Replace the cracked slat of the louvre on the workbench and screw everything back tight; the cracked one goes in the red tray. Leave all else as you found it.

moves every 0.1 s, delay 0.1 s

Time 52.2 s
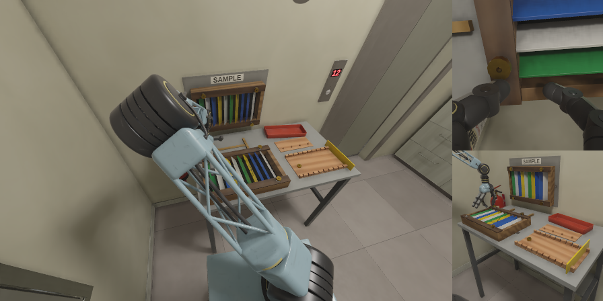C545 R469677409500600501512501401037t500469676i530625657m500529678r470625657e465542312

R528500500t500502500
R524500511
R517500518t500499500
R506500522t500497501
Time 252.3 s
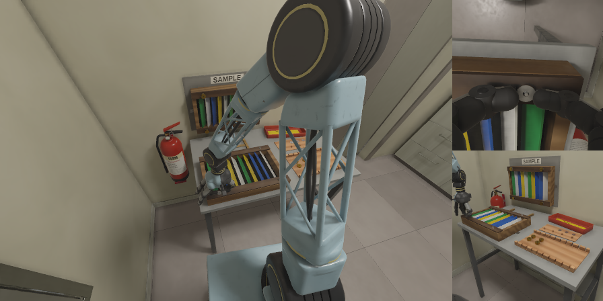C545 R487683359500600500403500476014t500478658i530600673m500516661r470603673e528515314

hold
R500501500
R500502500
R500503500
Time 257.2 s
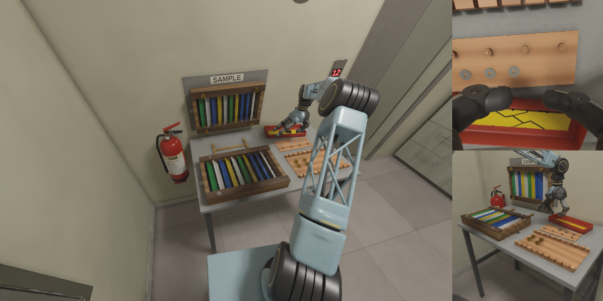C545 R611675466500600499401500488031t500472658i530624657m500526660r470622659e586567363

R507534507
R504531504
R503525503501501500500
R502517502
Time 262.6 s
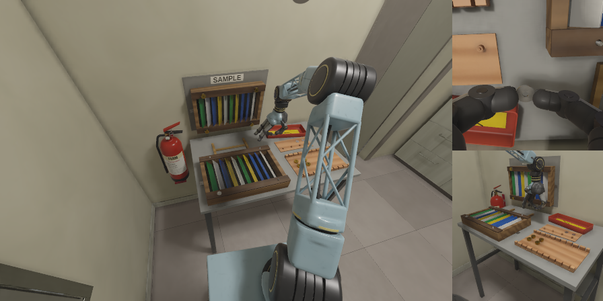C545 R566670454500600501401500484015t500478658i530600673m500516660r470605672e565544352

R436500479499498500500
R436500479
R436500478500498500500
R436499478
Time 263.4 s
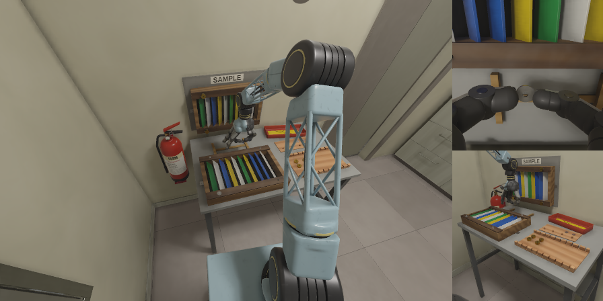C545 R515670438500600500402500480015t500478658i530600673m500516660r470605672e543535346

R436500478500498500500
R437500479
R439501480500498501500
R444505481
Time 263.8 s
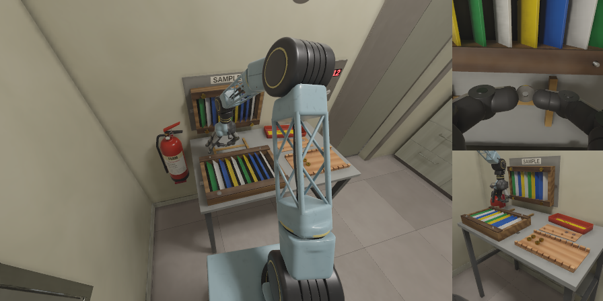C545 R490670429500600500403500478015t500478658i530600673m500516660r470605672e531534344

R452509483
R463513487499499500500
R474515491
R484514494
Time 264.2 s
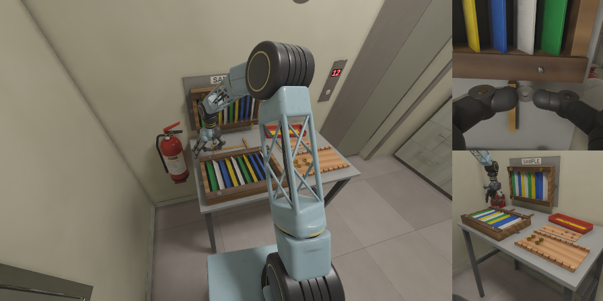C545 R473675424501600499403500476015t500478658i530600673m500516660r470605672e523536346

R491511497
R497507499
hold
hold
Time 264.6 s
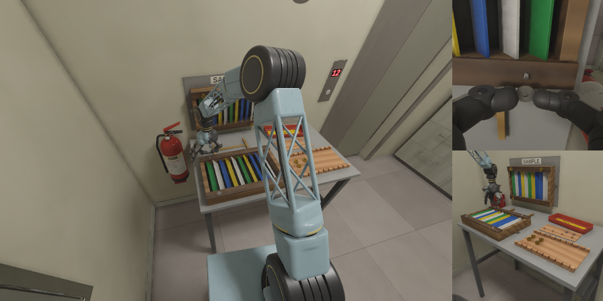C545 R471678423500600499403500476015t500478658i530600673m500516660r470605672e522538347

R500499500
hold
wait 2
R501502498
R501504495
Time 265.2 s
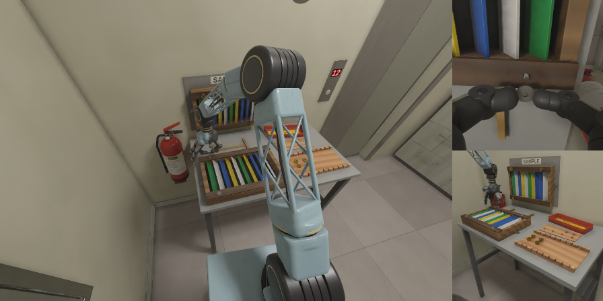C545 R471678423500600499403500476015t500478658i530600673m500516660r470605672e522538347

R502506493
R502507492501499500500
R502506495
R501504497
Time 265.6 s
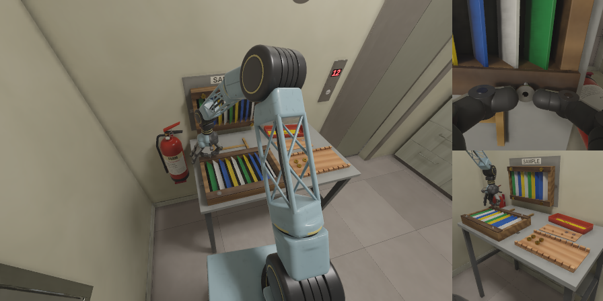C545 R472681420500600500403500475015t500478658i530600673m500516660r470605672e521537347

hold
R500501500
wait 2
R500501500
R500502500
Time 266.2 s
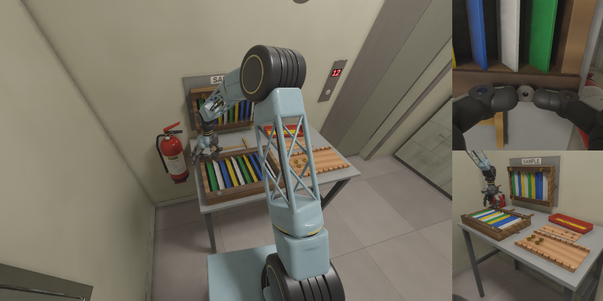C545 R472681420500600500403500475015t500478658i530600673m500516660r470605672e521538347

R500503500500501500500
R500503500
R500502500
hold
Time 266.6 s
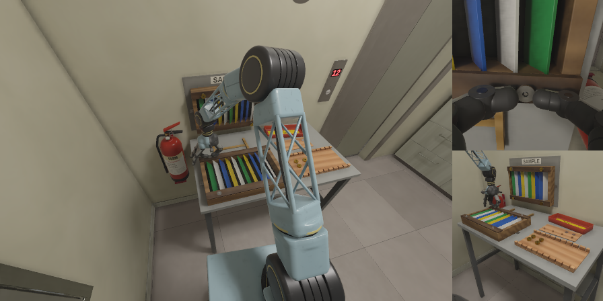C545 R472682420500600500403500476015t500478658i530600673m500516660r470605672e521538347

hold
hold
R500501500
R500502500
R500503500
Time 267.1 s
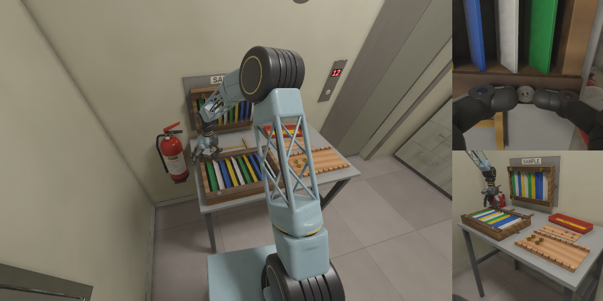C545 R472683420500600500403500476015t500478658i530600673m500516660r470605672e521538348

R500503500
hold
hold
hold
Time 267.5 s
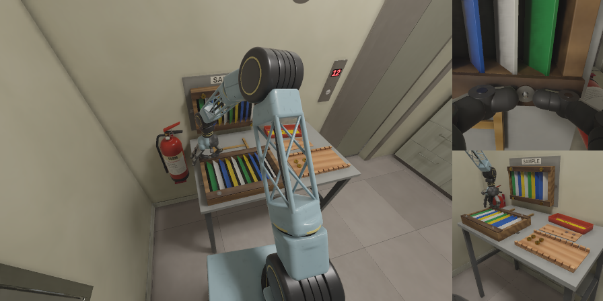C545 R472684420500600500403500476015t500478658i530600673m500516660r470605672e521539348

Rt500503499m500495498r500504497
R500501500t500501500m500498500r500502499
Rt500499500m500501500r500501500
hold
Rt500498500m500502500
Rt500497500i500504498m500504500r500504498
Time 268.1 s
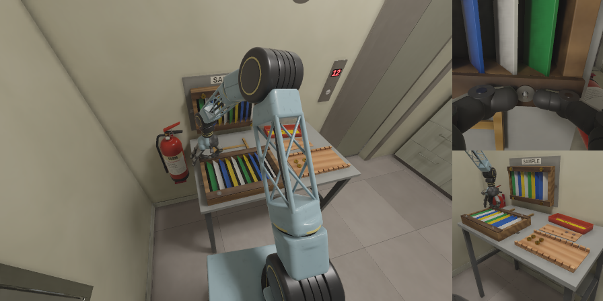C545 R472684420500600500403500476016t500477658i530600673m500516660r470605672e521539348

R500498499t500495500m500506500r500503498
R500496499t500492501i500512493m500508500r500510493
R500492500t500495500i500516490r500507495
R500488500t500498500i500517489r500514489
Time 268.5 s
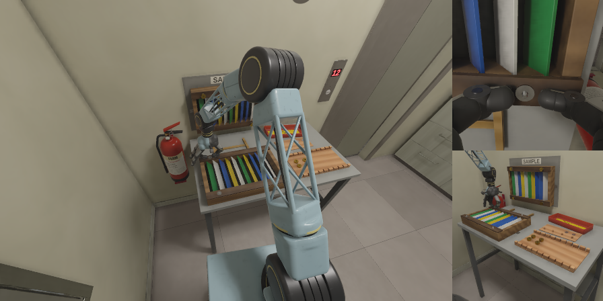C545 R472683420500600500403500476029t500471658i530611667m500524660r470612667e521538347

R501482501i500512492
R502478501t500501500i500507494r500509492
R508477503i500503497r500508493
R515480505t500501500i500504497r500508493
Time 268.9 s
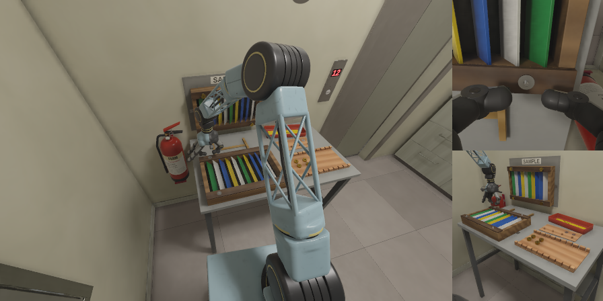C545 R474674421500600501403500476030t500472658i530620661m500525660r470620661e523535344

R528484509r500505496
R539489514r500503497
R552495518499501500500
R559498521500502500500e524499502
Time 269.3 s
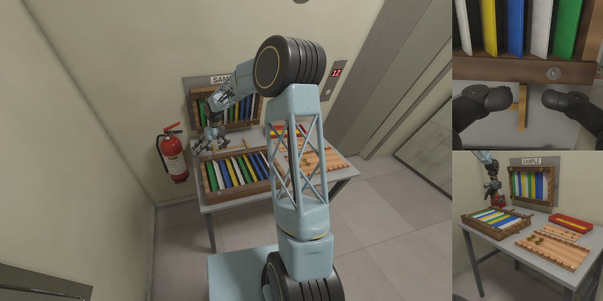C545 R490670427500600500403500477030t500472658i530625657m500525660r470624657e531533343

R564499522
R564499523500501500500
R565500523
R565501523500502500500
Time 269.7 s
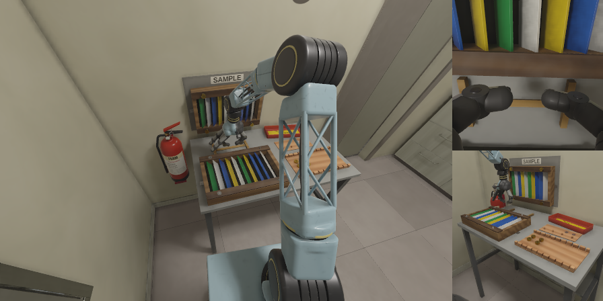C545 R513670434499600500402499478030t500472658i530625656m500525660r470625657e542534344

R564500522
R564500523
R564500523500501499500
R564500523
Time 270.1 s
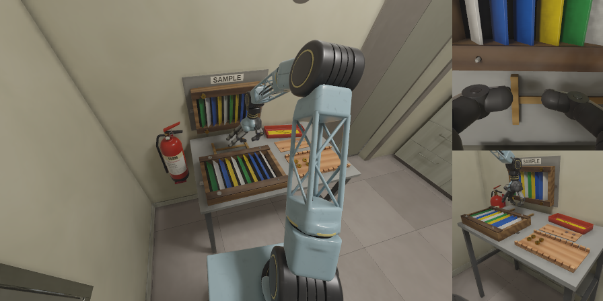C545 R539670443499600500402499480030t500472658i530625656m500525660r470625657e554537348

R563500523
R564500522501502500500
R564501522
R564500522
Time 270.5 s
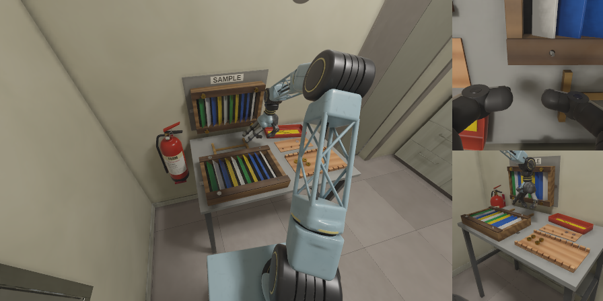C545 R564670452499600500402499482030t500472658i530625656m500525660r470625657e565543351

R564500523500501499500
R565500523
R564500523
R564500522501501500500
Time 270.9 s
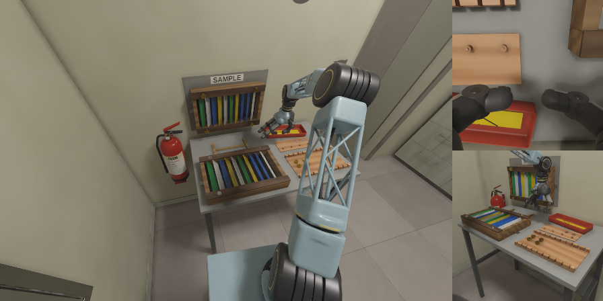C545 R590670461500600499402500483030t500472658i530625656m500525660r470625657e577553357

R563501522501502500500
R560503521
R552508519
R543513515501501499500
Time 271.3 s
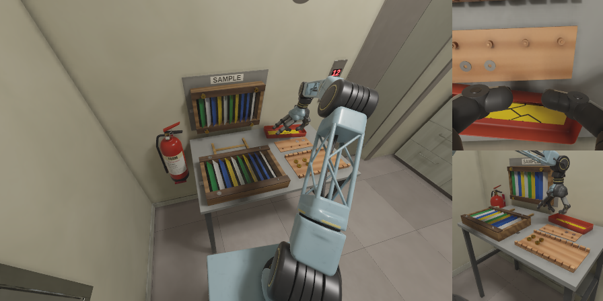C545 R616672469499600500401499484030t500472658i530625656m500525660r470625657e587567362

R530520511
R520526508
R512532505
R508533503
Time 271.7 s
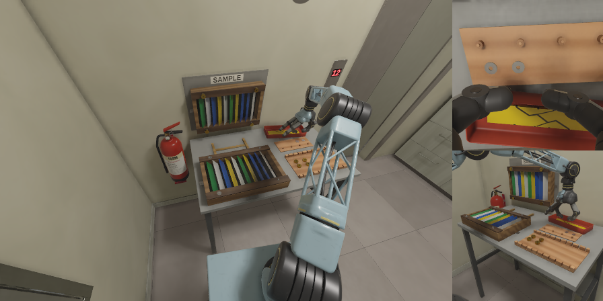C545 R624681472499600500401499485030t500472658i530625656m500525660r470625657e591578366

R506530501
R504524502
R503518501
R502511501
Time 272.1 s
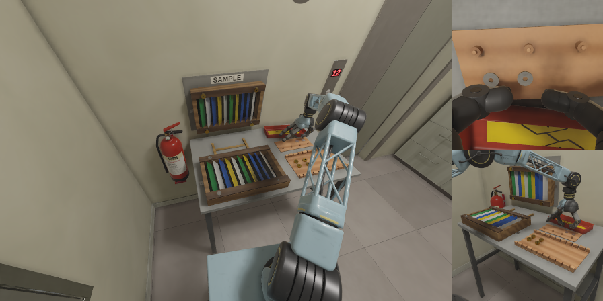C545 R626691473500600500401500485030t500472658i530625656m500525660r470625657e593584368

hold
hold
hold
hold
hold
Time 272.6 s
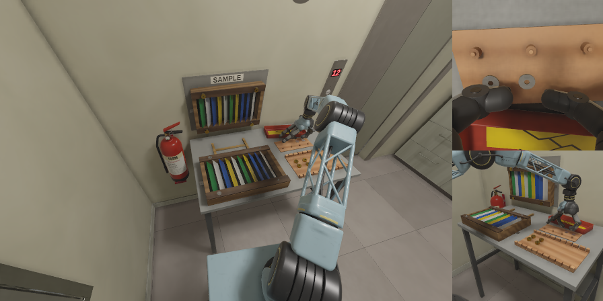C545 R626692473500600500401500485030t500472658i530625656m500525660r470625657e593584369

R500503499
R500506499
R500511499
R499513500
R499513499
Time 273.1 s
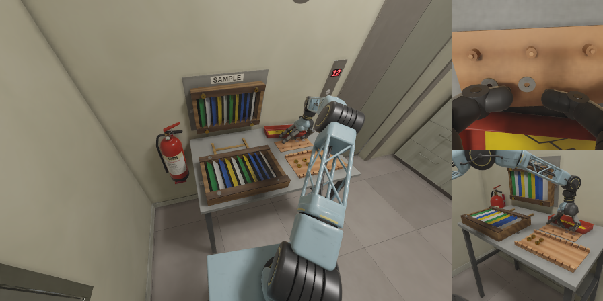C545 R626696473500600500401500485030t500472658i530625656m500525660r470625657e593586369

R499510500
R500506500
R500504500
hold
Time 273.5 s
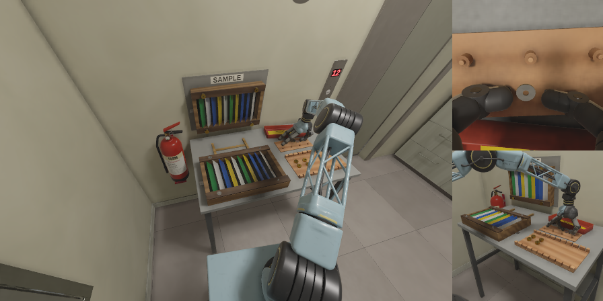C545 R626699473500600500401500485030t500472658i530625656m500525660r470625657e594587370

hold
R500501500499501500500m500501500
hold
hold
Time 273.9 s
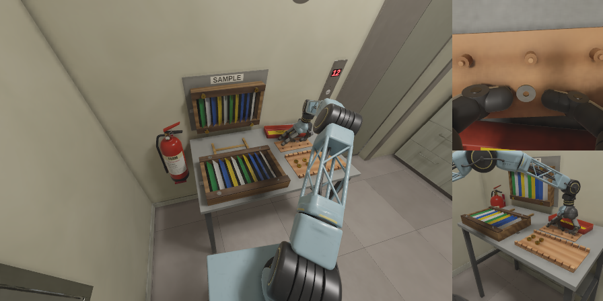C545 R626699473500600500401500486030t500472658i530625656m500525660r470625657e593588370

hold
R500502500t500503500m500497500
Rt500505500m500495500
hold
Rm500495500
Rt500503500m500496500
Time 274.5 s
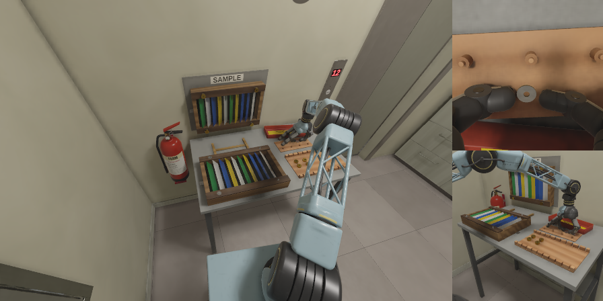C545 R626699473500600500401500486021t500476657i530625656m500521660r470625657e593588370

Rm500496500
Rt500503500m500496500
Rt500503501m500496501
Rt500504501m500496501
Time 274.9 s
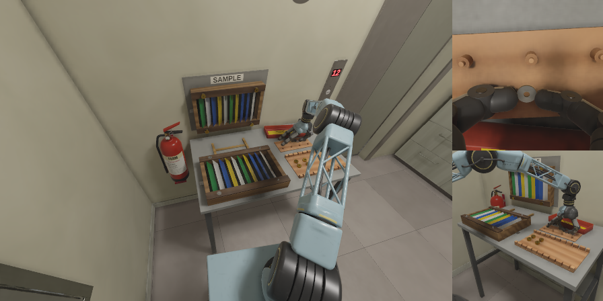C545 R626699473500600500401500486016t500478657i530625656m500517659r470625657e593588370

Rt500499500i500499501m500499500
Rt500501498i500495504m500496497r500496504
Rt500502498i500493506r500493506
Rt500504499i500493506m500495498r500493506
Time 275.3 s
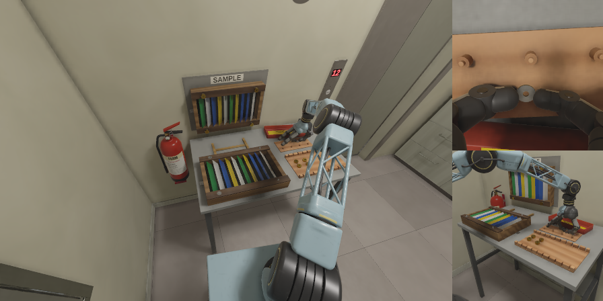C545 R626699473500600500401500486015t500478657i530623659m500516660r470624658e593588370

R500501500i500492506r500492506
R500500500i500492506r500492506
R500497500
R500492500i500492506r500492505
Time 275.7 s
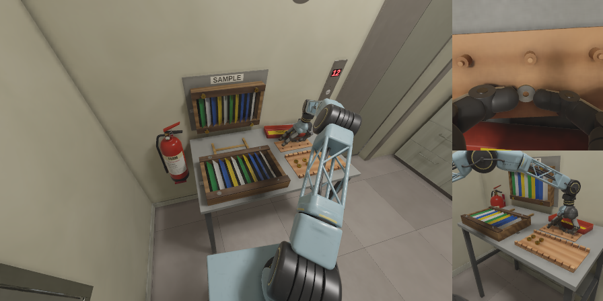C545 R626699473499600499401499486015t500479658i530617663m500516660r470615665e593588370

R501486500t500503498i500492505r500492505
R500480500i500492505r500493505
R500475500i500492505r500492504
R500472500i500492504m500494497r500494503
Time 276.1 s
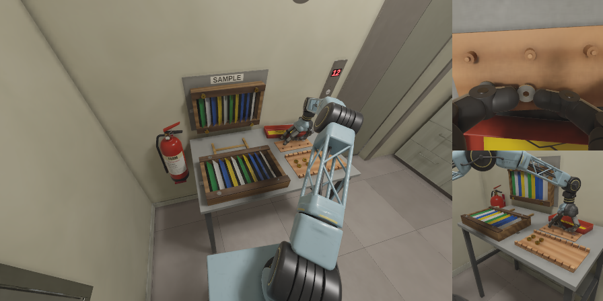C545 R626693473500600500401500486015t500479658i530608669m500516660r470607670e593584369

R500472500i500493504r500497501
R500472500r500498501
R500471500
R499471499500501500500
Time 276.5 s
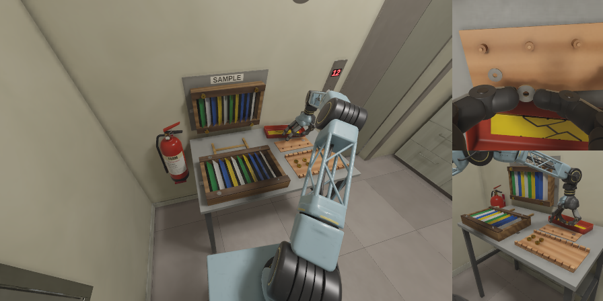C545 R626680473500600500401500486015t500478658i530600674m500516660r470601673e592579367

R495474497500505500500
R489478495500512500500
R480484491500522500500
R472488486500532500500
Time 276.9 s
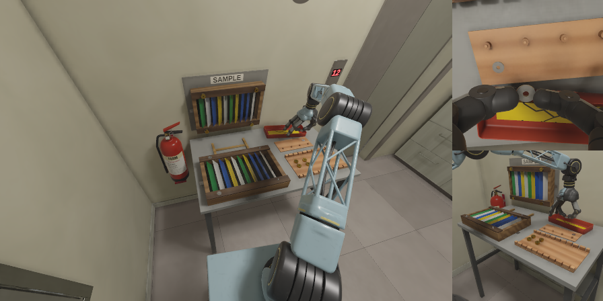C545 R623672471500600500400500497015t500478658i530600674m500516660r470600674e589571364

R466493483499539500500
R464496482499542500500
R464500482499543501500
R464500481500544501500
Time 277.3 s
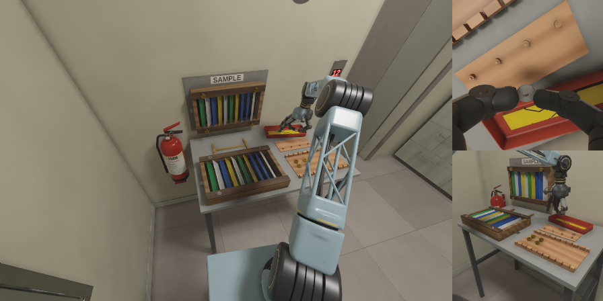C545 R610670465500600500413500549015t500478658i530600674m500516660r470600674e578559360

R463499481500545500500
R462499481500545500500
R461500482499544500500
R463500481499544501500
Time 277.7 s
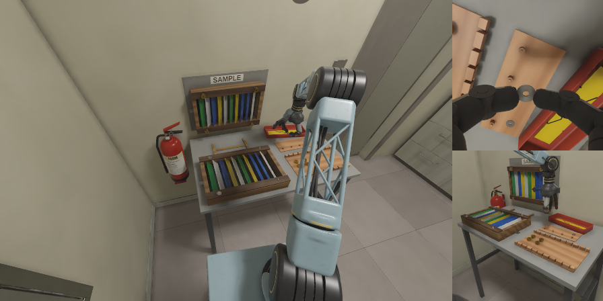C545 R595670457500600501458500591015t500478658i530600674m500516660r470600674e564549357

R462500482499544501500
R462499481500545500500
R462499481500545500500e460485490
R462500481500545500500
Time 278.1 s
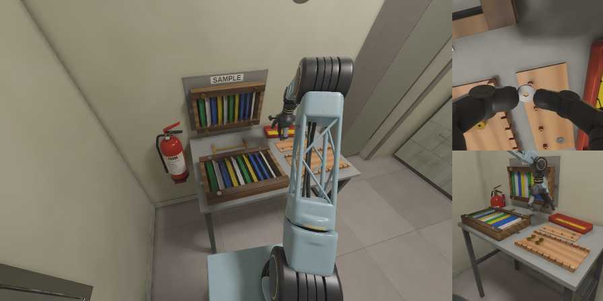C545 R580670450500600500518500598015t500478658i530600674m500516660r470600674e549542353

R463500481499544501500
R462501481499544501500
R463503481499544500500
R465509483499541500500
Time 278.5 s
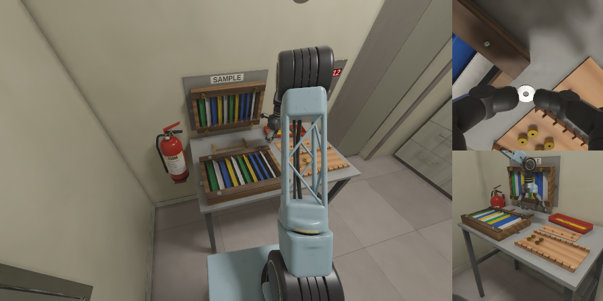C545 R564670443500600500572500569015t500478658i530600674m500516660r470600674e535538349

R470512486500535500500
R479515489500526500500
R485514492500518500500
R491512496500510500500
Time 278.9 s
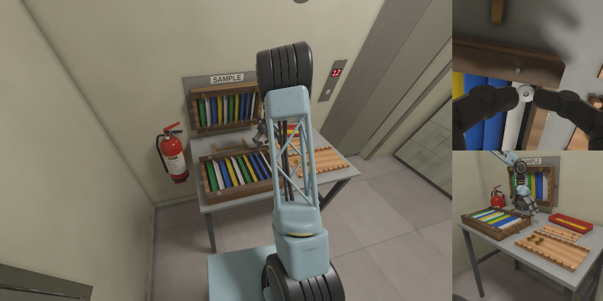C545 R553675437500600500596500529015t500478658i530600674m500516660r470600674e526538348

R496508498500505500500
R499504499500502500500
hold
hold
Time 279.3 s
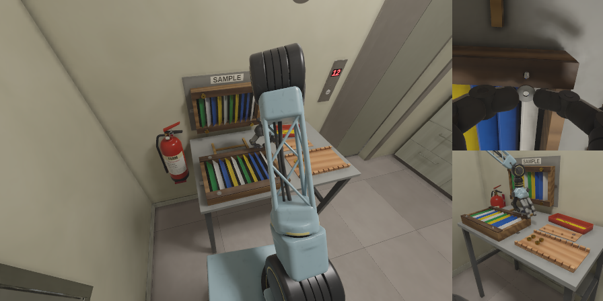C545 R552678437500600500597500524015t500478658i530600674m500516660r470600674e524538348

hold
R499502502
R499504505
R498506507
R499507508
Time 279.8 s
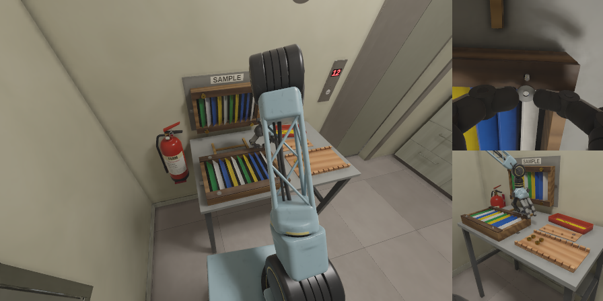C545 R552679438500600500597500524015t500478658i530600674m500516660r470600674e524540350

R499506506
R500505503
hold
hold
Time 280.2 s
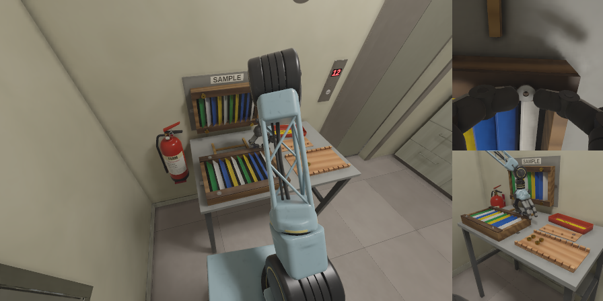C545 R551681440500600500597500524015t500478658i530600674m500516660r470600674e524542352

hold
R499501500
R499502500
R500504500
R500503500
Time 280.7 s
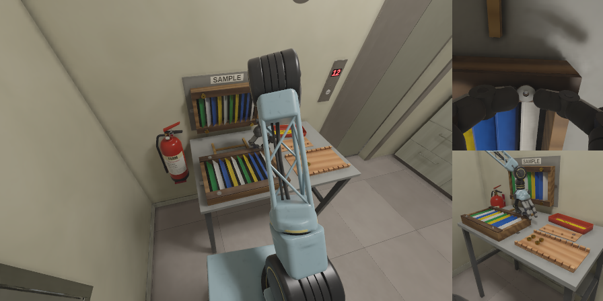C545 R551682440500600500597500524015t500478658i530600674m500516660r470600674e524542352

R500502500
hold
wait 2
R500501500
R500502500
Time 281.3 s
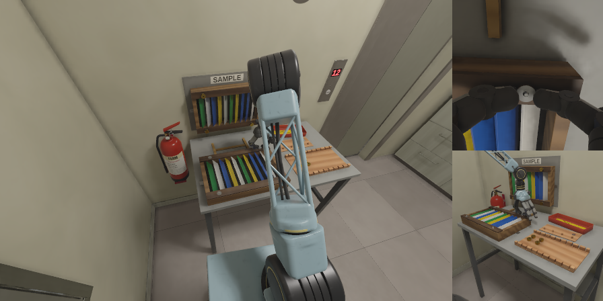C545 R551683440500600500597500524015t500478658i530600674m500516660r470600674e524542352

R500503500
R500502500
hold
hold
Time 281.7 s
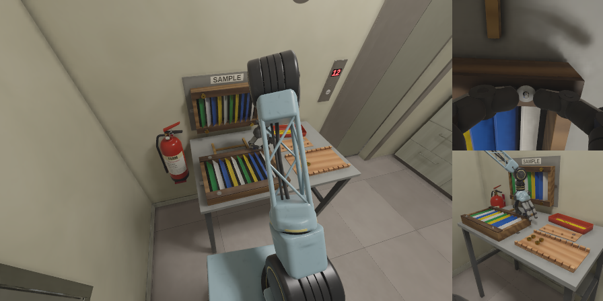C545 R551684440500600500597500524015t500478658i530600674m500516660r470600674e524543353

R500501499t500502499m500496498
Rt500501499m500499499
R500501500t500499500m500501500
hold
Rt500498500m500501500
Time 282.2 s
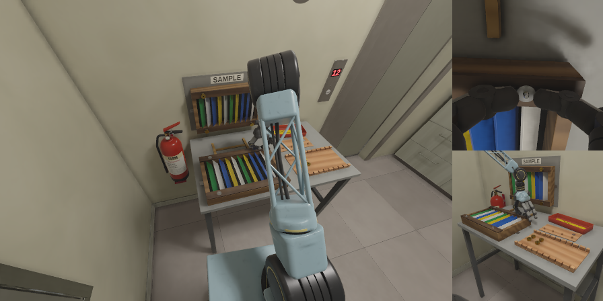C545 R551684440500600500597500524015t500478658i530600674m500517660r470600674e524543353

Rt500498500m500502500
R500498500t500496500m500504500
R500496500t500492500i500508496m500508500r500508496
R500492500t500493500i500515491m500508500r500515491
R500488500t500497500i500518489r500518489
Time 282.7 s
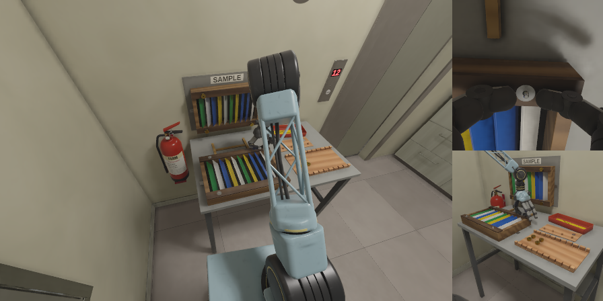C545 R551683440500600500597500524025t500473658i530604672m500522660r470604672e524542352

R501482500i500515489r500515489
R502479500499499500500t500501500i500511491r500511491
R507478502499493500500i500507494
R513480505500486500500
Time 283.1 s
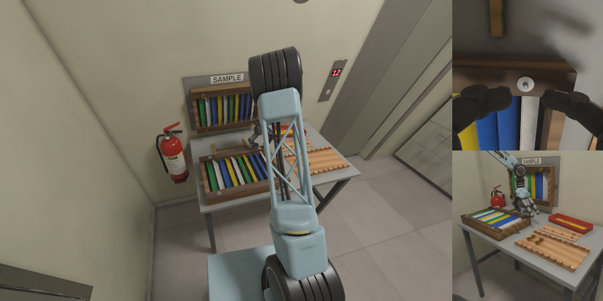C545 R551676440500600500597500525031t500472658i530621660m500526660r470621660e525539349

R524484510500476500500r500502498
R532488514500468500500i500501499
R539494517500461500500
R542498518500457501500
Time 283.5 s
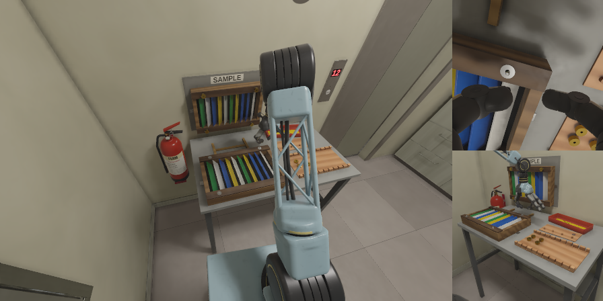C545 R564670445500600500577500564031t500472658i530624657m500526660r470624657e535539351

R544500518500456500500
R544500518500456500500
R543500518500456500500
R543500518501456500500
